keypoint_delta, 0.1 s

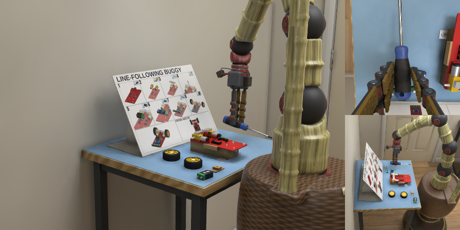R 240 445 1753, -6 99 -12, -55 -14 -83, 32. Camera 534, 0 24 97, 100 -1 0

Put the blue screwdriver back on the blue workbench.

R495535512523493474555506529
